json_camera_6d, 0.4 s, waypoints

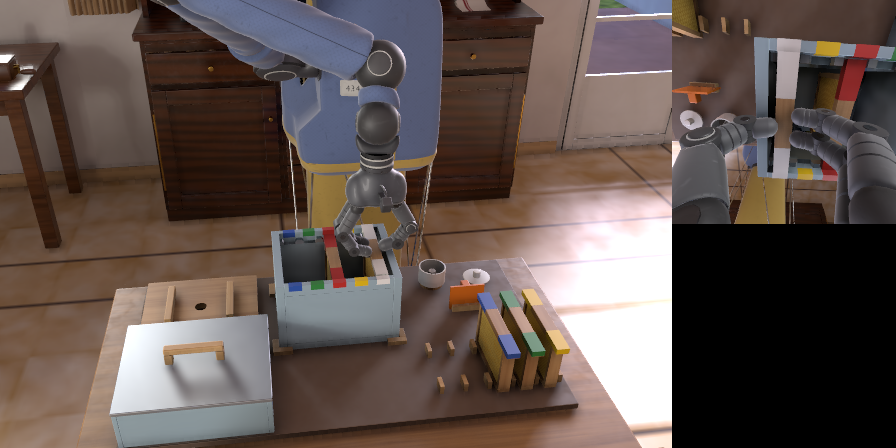R 74 50 1301, 1 85 52, -99 7 -10, 15, tips 0 -19 159, 15 18 160, -15 18 160. Base. Camera 893, -1 -85 -53
{"arm": {"position": [0.074, 0.050, 1.301], "rotation": [0.124, 0.517, -0.847, -0.992, 0.071, -0.102], "gripper": 0.015, "thumb": [0.000, -0.019, 0.159], "index": [0.015, 0.018, 0.160], "middle": [-0.015, 0.018, 0.160]}, "base": [0.000, 0.000, 0.000]}

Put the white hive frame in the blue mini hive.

{"arm": {"position": [0.074, 0.049, 1.301], "rotation": [0.124, 0.531, -0.838, -0.992, 0.068, -0.104], "gripper": 0.013, "thumb": [0.000, -0.019, 0.159], "index": [0.015, 0.018, 0.160], "middle": [-0.015, 0.018, 0.160]}, "base": [0.000, 0.000, 0.000]}
